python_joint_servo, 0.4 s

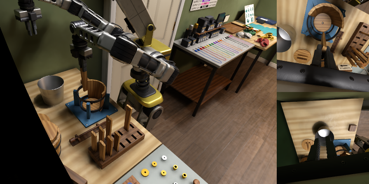R joints 128 49 -107 65 -73 111 -91, 482 -381 392, 0 0 -100, -96 -28 0, 16. L joints 122 -4 -98 84 -56 90 97, 342 -84 300, -3 9 -100, -22 97 10, 9. Torso joints 466. Base. Camera 706 707 864, -55 -55 -62, -78 61 14
right.servo_j([2.229, 0.858, -1.874, 1.141, -1.268, 1.932, -1.581])
right.gripper.move(0.016)
left.servo_j([2.130, -0.071, -1.707, 1.465, -0.976, 1.571, 1.693])
left.gripper.move(0.009)
torso.move(0.466)
base.move(0.000, 0.000, 0.000)

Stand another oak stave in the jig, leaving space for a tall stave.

left.servo_j([2.144, -0.319, -1.727, 1.105, -0.897, 1.633, 1.905])
left.gripper.move(0.000)
